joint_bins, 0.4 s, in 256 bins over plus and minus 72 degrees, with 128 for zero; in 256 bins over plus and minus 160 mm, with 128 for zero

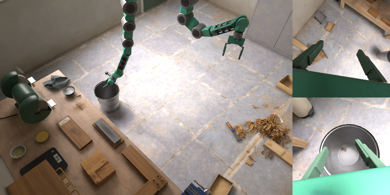R joints 87 6 -12 28 30 25 154, -36 -541 352, -18 -64 -74, -96 28 0, 81. L joints 39 -6 58 77 156 147 -116, 464 449 1002, 49 -29 -82, -58 -82 -5, 104. Torso joints 237. Base. Camera 1683 -369 2147, -63 9 -77, 16 99 -1

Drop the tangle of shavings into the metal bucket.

127 87 157 165 200 112 62 255 128 128 128 128 128 128 128 255 128 128 128 128
